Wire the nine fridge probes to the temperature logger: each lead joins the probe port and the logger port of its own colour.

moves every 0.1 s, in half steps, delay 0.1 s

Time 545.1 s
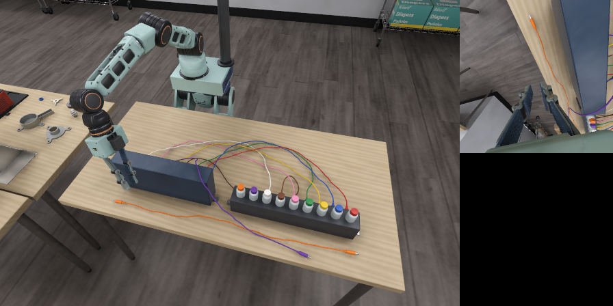C549 R415676378520593469543520588022e437600478

hold
B500502500
B500505500
B500507500
B500509500
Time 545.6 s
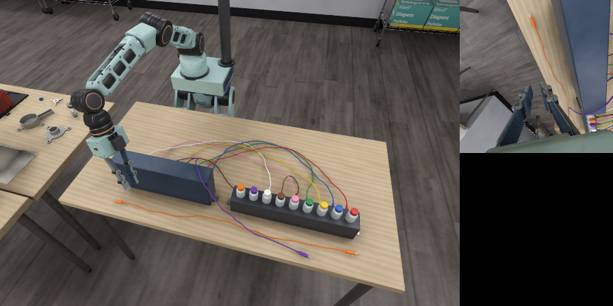C549 R416676377520593469543520588022e438600478

B500512500
B500514500
B500516500
B500518500
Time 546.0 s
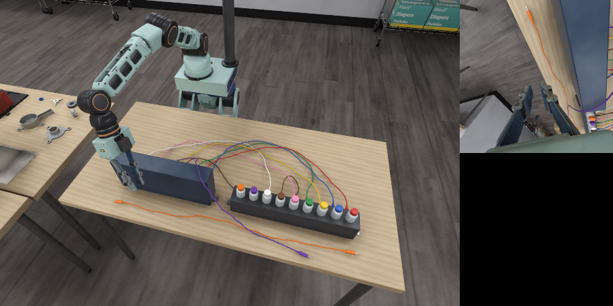C549 R421676376520593469543520588022e443600477

B500521500
B500523500
B500524500
B501526500
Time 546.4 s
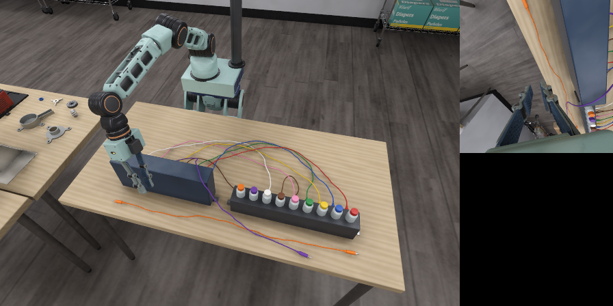C549 R430676373520593469543520588022e451600475

B501528500
B500530500
B500531500
B500532500
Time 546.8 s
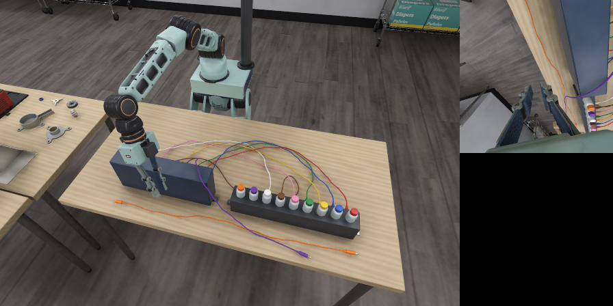C549 R442676370520593469543520588022e463600471

B500534501
B500535501
B500537500
B500537500
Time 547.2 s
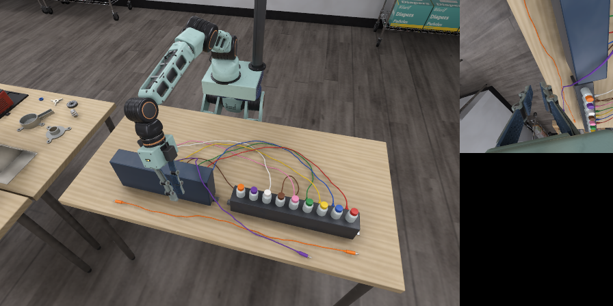C549 R457676366520593469543520588022e477600467

B500537500
B501538500
B501540500
B500540500
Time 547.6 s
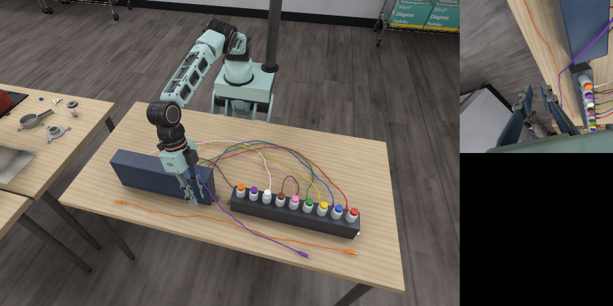C549 R473676361520593469543520588022e493600463

B500540500
B500540500
B500540500
B500540500
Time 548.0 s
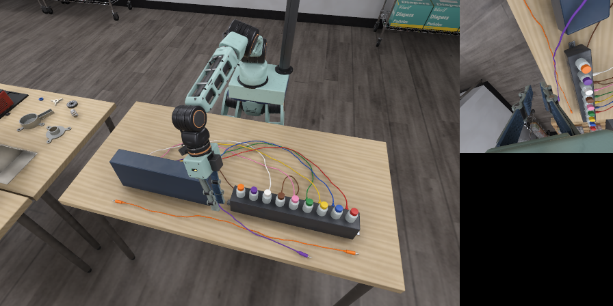C549 R490676356520593469543520588022e510600458

B501539500
B501539500
B500538500
R499500502 B500538500
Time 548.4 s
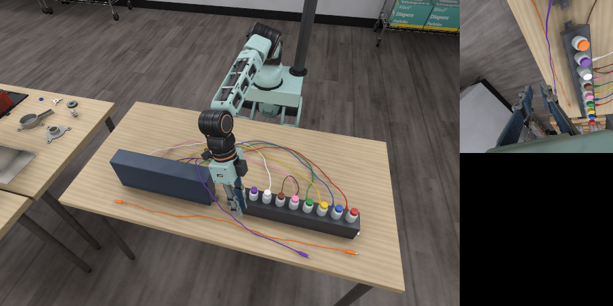C549 R507677351520593469543520588022e527600453

B500538501
B500536501
B500535500
B500534500
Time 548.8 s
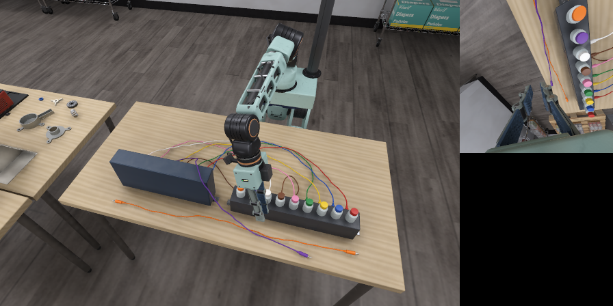C549 R523676347520593469543520588022e543599449

B500533500
B500531500
B501529500
B501527500
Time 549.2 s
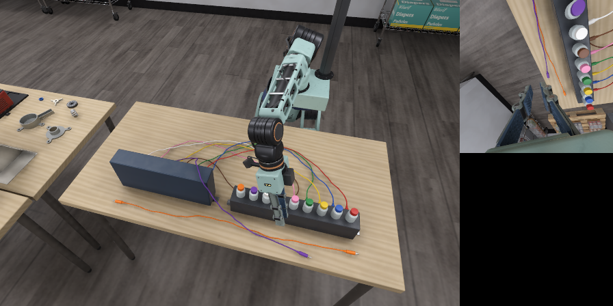C549 R537676344520593469543520588022e557599445

B500526500
B500524500
B500522500
B500520500
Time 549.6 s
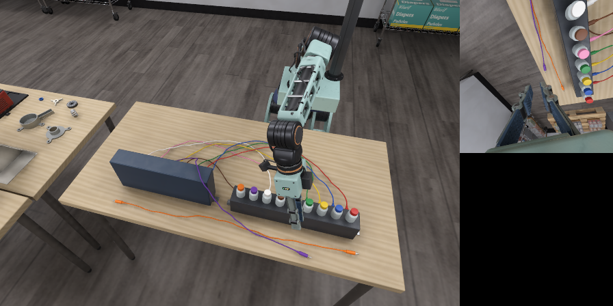C549 R547676340520593469543520588022e568599442

B500519500
B500516500
B500514500
B500511500
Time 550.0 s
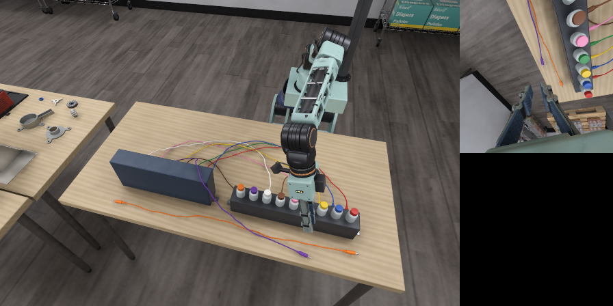C549 R555677338520593469543520588022e576599440

B500509500
B500507500
B500505500
hold
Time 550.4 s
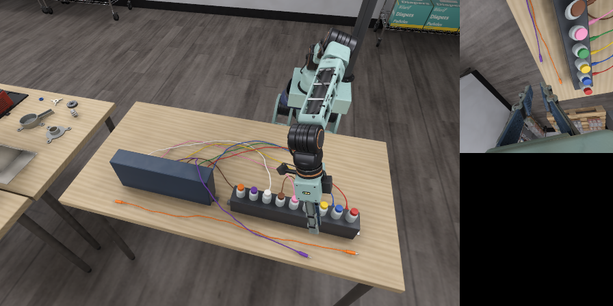C549 R558676337520593469543520588022e580599438

hold
R498526499503500499500
R498556499505500497500
R497586497510500495500
